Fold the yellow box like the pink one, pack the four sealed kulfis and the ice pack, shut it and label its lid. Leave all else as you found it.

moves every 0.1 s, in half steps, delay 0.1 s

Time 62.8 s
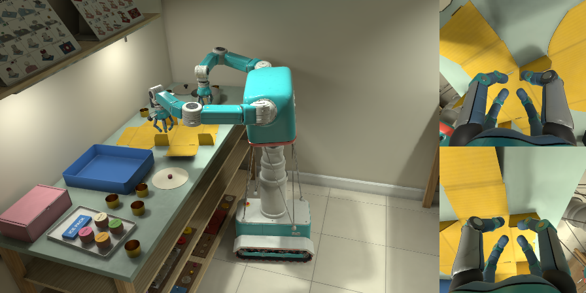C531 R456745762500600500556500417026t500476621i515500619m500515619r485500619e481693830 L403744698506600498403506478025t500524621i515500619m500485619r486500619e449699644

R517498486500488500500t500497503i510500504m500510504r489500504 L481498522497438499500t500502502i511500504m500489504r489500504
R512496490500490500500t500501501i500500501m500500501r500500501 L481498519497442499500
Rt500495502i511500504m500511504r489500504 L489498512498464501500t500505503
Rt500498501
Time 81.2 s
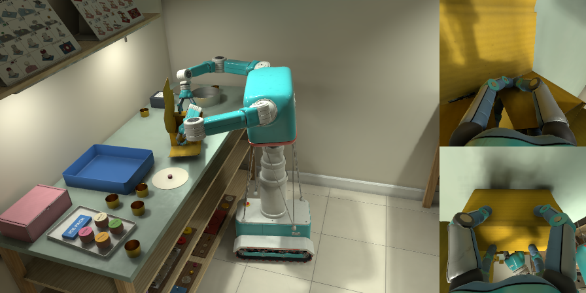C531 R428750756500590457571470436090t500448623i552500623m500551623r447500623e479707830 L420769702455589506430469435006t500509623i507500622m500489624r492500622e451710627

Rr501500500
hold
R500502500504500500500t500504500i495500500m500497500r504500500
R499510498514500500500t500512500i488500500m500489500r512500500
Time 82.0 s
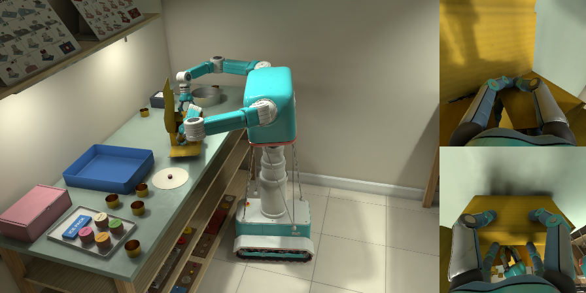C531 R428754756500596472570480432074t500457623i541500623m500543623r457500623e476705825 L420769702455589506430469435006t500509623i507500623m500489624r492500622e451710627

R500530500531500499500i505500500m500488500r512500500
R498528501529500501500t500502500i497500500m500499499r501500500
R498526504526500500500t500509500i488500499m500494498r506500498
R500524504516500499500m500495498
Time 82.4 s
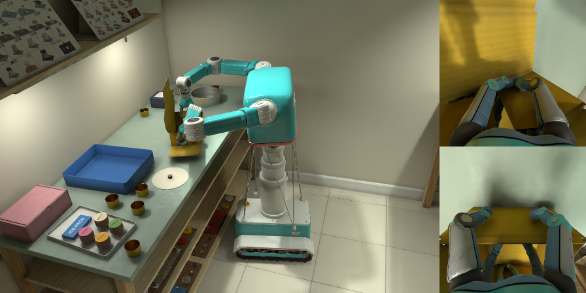C531 R428760756500600493571495429070t500450623i544500623m500533624r467500623e472703817 L420769702455589506430469435006t500509623i507500623m500489624r492500622e451710627

R499522506
R500522507e502502503
R499522510e500506504
R499520510e500510504
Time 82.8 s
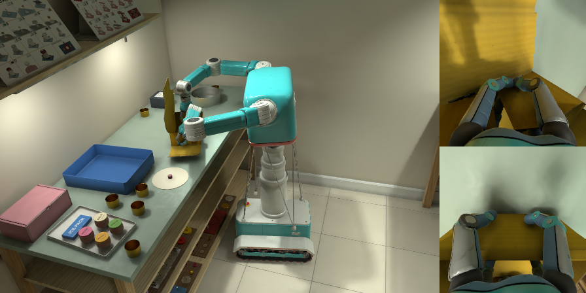C531 R428765757500600500571500429060t500458623i533500622m500531622r469500622e471704814 L420769702455589506430469435006t500509623i507500622m500489624r492500622e451710627

R499520510
R498512508i498500499m500496499r504500499
R499512510t500502500i497500499m500494499r505500499
R499510510t500503499i496500499m500493498r507500498
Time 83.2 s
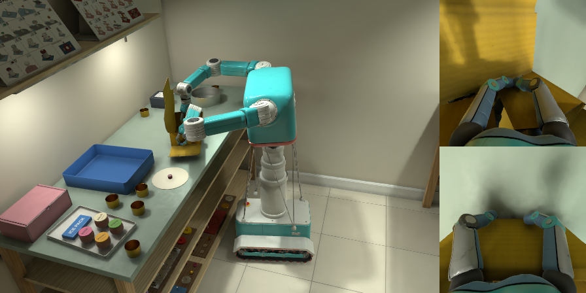C531 R428768758500600500571500429060t500458623i532500622m500531622r470500622e471705815 L420769702455589506430469435006t500509623i507500623m500489624r492500622e451710627

R499508510t500510498i489500498m500486497r514500497
R499504510t500511498i488500497m500485496r515500496
R498502511t500510498i488500497m500484496r516500496
R498500511t500509498i489500497m500483495r517500495
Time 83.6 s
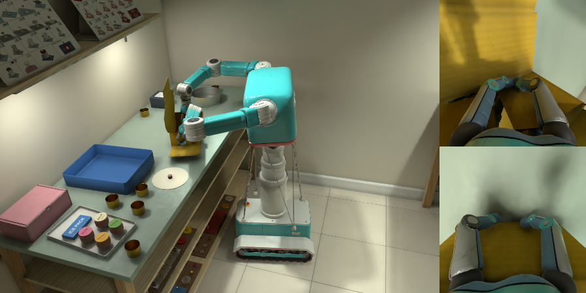C531 R428769759500600500571500429045t500467622i523500620m500525621r476500621e472706816 L420769702455589506430469435006t500509623i507500622m500489624r492500622e451710627

Rt500508498i491500497m500483494r516500494
Ri492500497m500485494r515500494
Rt500504499i492500497m500487494r513500494
Rt500507498i487500495m500484493r516500493
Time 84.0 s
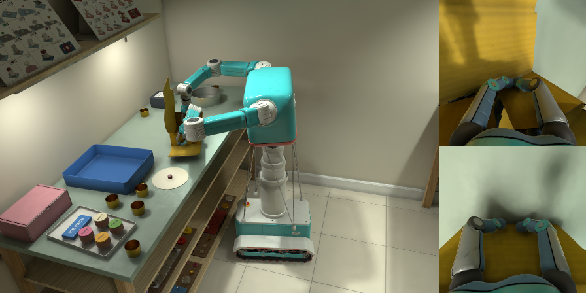C531 R428770760500600501571500429024t500477619i516500618m500514619r486500619e472706816 L420769702455589506430469435006t500509623i507500622m500489624r492500622e451710627

Rt500508498i487500495m500485493r515500493
R498496504i486500493m500485492r515500492
Rt500504499i485500492m500484491r516500491
R498500504i484500491m500483489r517500489
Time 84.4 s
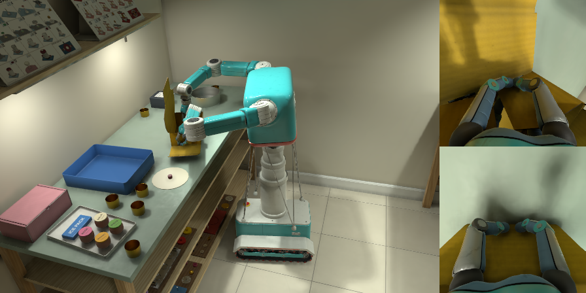C531 R428769760500600501571500430014t500484618i515500619m500511619r489500619e472706816 L420769702455589506430469435006t500509623i507500623m500489624r492500622e451710627

R498508504t500504498i483500490m500482488r518500488
R498520504
R498530504t500501500i487500493m500486492r514500492
R499536506t500498501i489500496m500490495r510500495 L499526498
R499538506t500496502i491500497m500492497r508500497 L499526498
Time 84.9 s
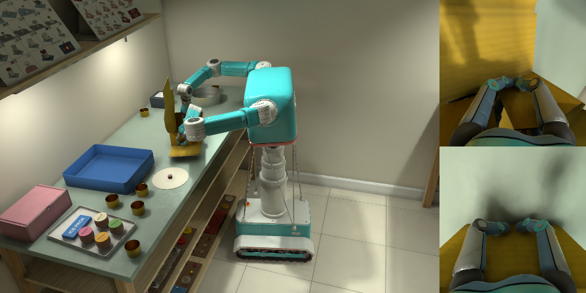C531 R428770760499600500571501430013t500484618i516500619m500510618r490500618e472707816 L420769702455589506430469435006t500509623i507500623m500490624r492500622e451710627

R500536507i492500497m500494497r505500498
R500538507t500497501i493500498m500496498r504500499
R502538506i494500498m500497499r503500499
R502538506t500498501i495500498
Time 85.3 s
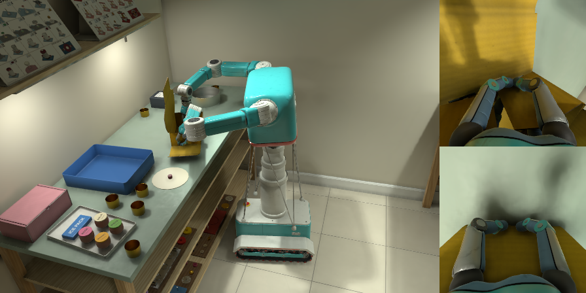C531 R427771759499600500571501430016t500480620i516500620m500510619r491500618e472708816 L420769702455589506430469435006t500509623i507500623m500490624r492500622e451710627

R502538506m500498499r502500499
Rt500498500m500498499
R496502500500500500500t500499500i495500499r501500500
hold
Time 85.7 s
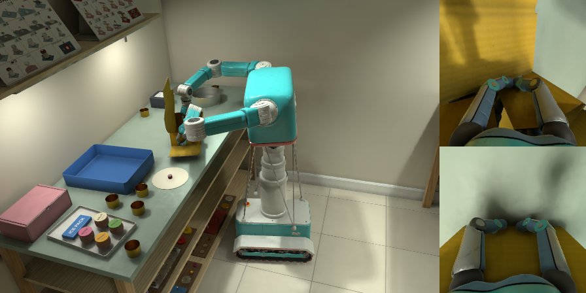C531 R427771759499600501571501430019t500478620i517500620m500510619r491500618e472708816 L420769702455589506430469435006t500509623i507500623m500490624r492500622e451710627

Rr502500499
R498504501
Rr502500499
hold
Ri495500498m500498499
hold
Rt500499500
L500524496
L501516497
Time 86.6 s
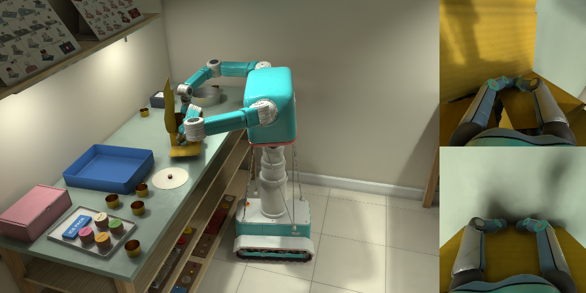C531 R427771759498600501571502430020t500477620i517500621m500510619r490500619e472707816 L420769702455589506430469435006t500509623i507500623m500490624r492500622e451710627

L502510496
Ri496500498 L501506497
L502502499i495500497m500508496r505500498
L502502499
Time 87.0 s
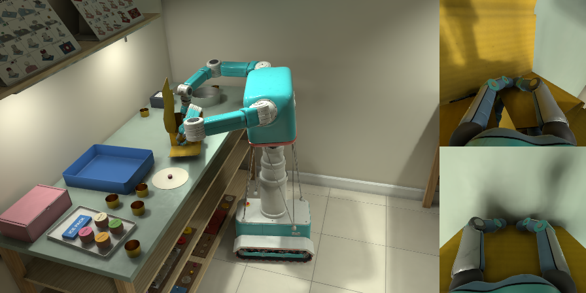C531 R427771759498600501571502430021t500477620i517500621m500510619r490500619e472707816 L420769701454589505431468436006t500509623i507500623m500490624r492500622e451710627

L502502499m500507496
L502500499
hold
L501500502
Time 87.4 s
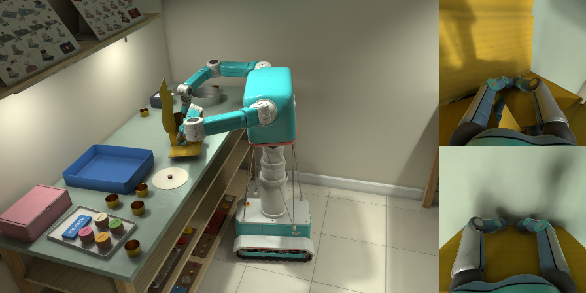C531 R427771759498600501571502430021t500477620i517500621m500510619r490500619e472707816 L420768701453588505431467436006t500509623i507500622m500490624r492500623e451709627

hold
L501502502
hold
hold
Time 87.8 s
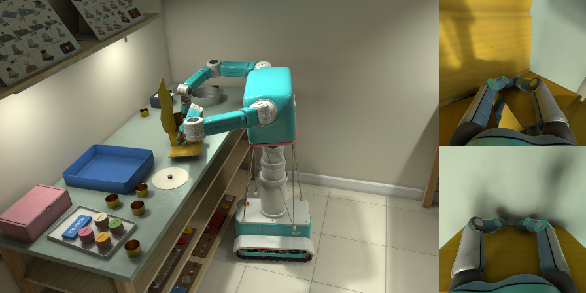C531 R427771759498600501571502430021t500477620i517500621m500510619r490500619e472707816 L420768701452587505432466436006t500510623i507500622m500490624r492500623e451709627

hold
Li496500498r506500497
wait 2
L501500502
L501498502
hold
Li496501498m500506497r507501496
hold
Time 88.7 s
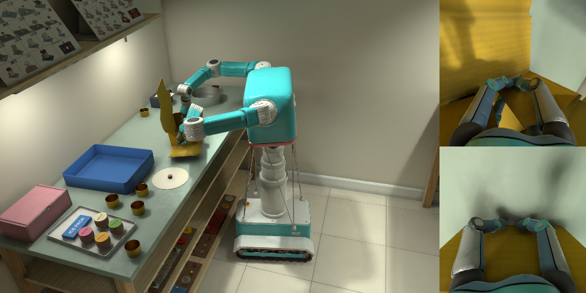C531 R427771759498600501571502430021t500477620i517500621m500510619r490500619e472707816 L420768701452587505432466436006t500510623i507500622m500490624r492500622e451709627

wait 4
Ri496500499m500499500r501500500
R500510500t500498501i498500499m500501500r499500501
R500516500i499500500m500502501r498500501
R500522500t500497501i499500500m500502501r497500501
R501526502i499500500m500502501
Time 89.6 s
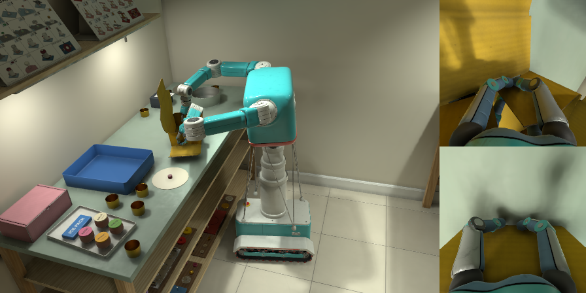C531 R427771759498600501571502430024t500475621i518500621m500512620r489500620e472708816 L421768701452587505432465436006t500510623i507500622m500490624r492500622e451709627

R501530502t500501501i498500500m500499501r500500501
R501534502m500499501
Rt500501500
Lt500495497i496501498r507501496
